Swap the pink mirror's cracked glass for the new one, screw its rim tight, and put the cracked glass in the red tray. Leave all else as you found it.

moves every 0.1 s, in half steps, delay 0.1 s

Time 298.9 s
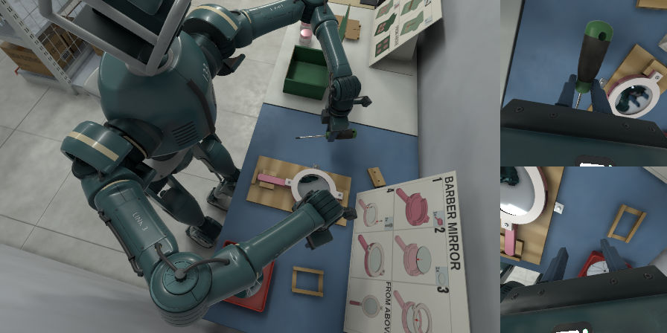C562 R533684295500600500538500407058e471610258 L565691377510599494497494400026e543623453

R518464516518452495500 L461466408482544463500
R525448522525434493500 L459466408482544463500e516488461
R527440527530424491500 L461466410483544466500
R528434530533416489500 L462466413483542467500
R528430532535412490500 L462466413483542467500
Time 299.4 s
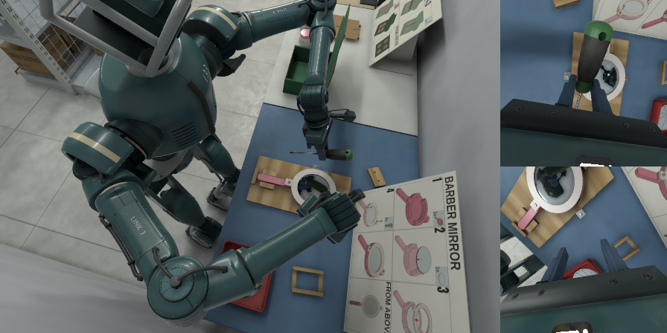C562 R539670301501597523583512446058e471613257 L554681351536588468453487413026e547621442

R527430534535410490500 L460466412483542466500
R526430531535408490500 L458466412483542466500
R523430528535410490500 L460466414483542467500
R523432528535412490500 L460466419485540468500
R516450528530422491500 L469474438489532476500
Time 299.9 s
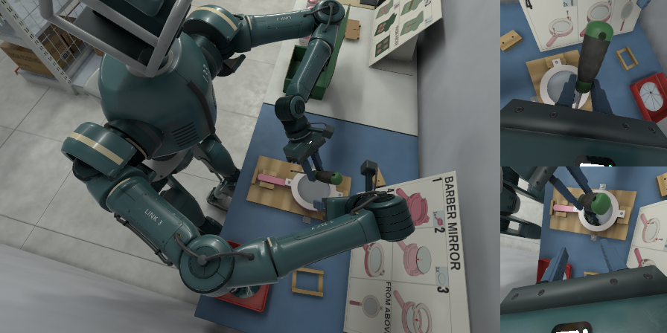C562 R545653308483588544598510519058e480615266 L544673330542571444424494435026e550621431

R508476530523440493500 L479482460492520485500
R494510532514464496500 L489490480494510492500
R483542535505484497500e497518489
R480556531
R478556531
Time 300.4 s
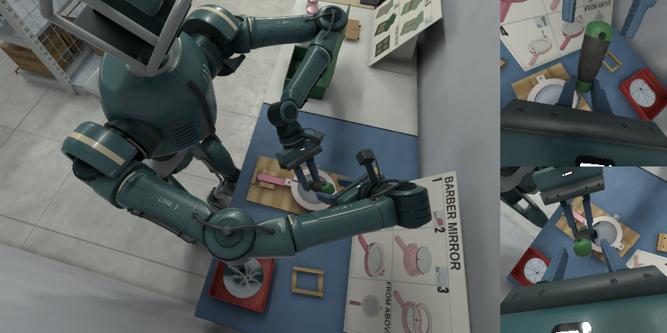C562 R544655317469583547584500554058e488618277 L540670323542563435416500446026e551622425

R481550528
R485540522
R491526516 L500500500
R495516509
hold
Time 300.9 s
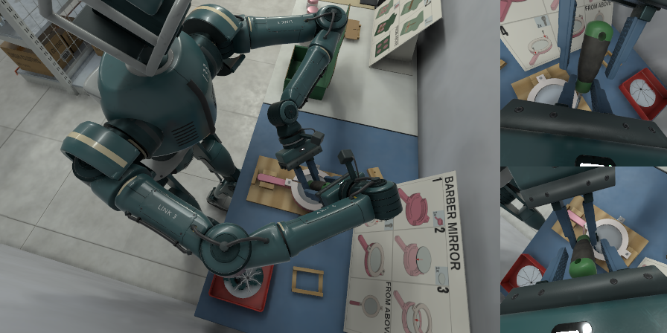C562 R541664322470583547584500554058e486623273 L540670323542563435416500446026e551622425

hold
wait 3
R498498499
hold
hold
hold
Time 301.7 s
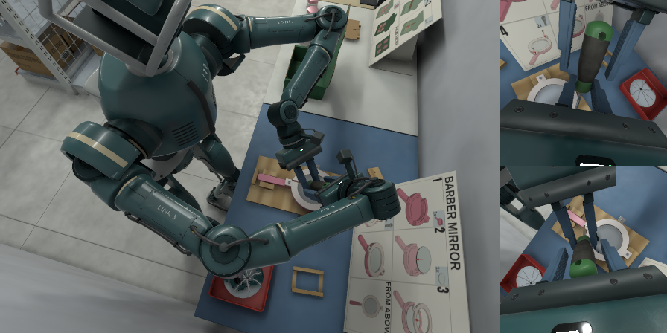C562 R541664322470583547584500554058e486623273 L540670323542563435416500446026e551622425

R500500500500500500460
R500500500500500500460
R500500500500500500460
R500500500500500500460
R500500500500500500460
hold
